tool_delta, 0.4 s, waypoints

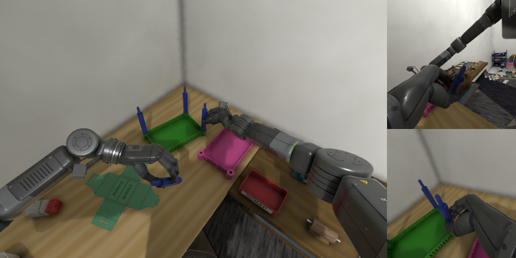R 54 588 586, -74 63 25, 33 0 94, 16, tips 15 32 124, 21 63 126, 4 62 126, -13 54 121, -28 56 110. L -68 458 227, 55 76 -34, -83 48 -28, 17, tips 16 -30 124, 21 -62 125, 4 -62 125, -12 -57 122, -28 -59 109. Base. Head 8 48. Camera 694, 0 74 67, 100 0 0

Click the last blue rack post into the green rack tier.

R491499507500499499485t505537482i498474489m501488495r500500500l500501500 L501500500499499500486t501488497i500507498m500504498r500499500 B500500500
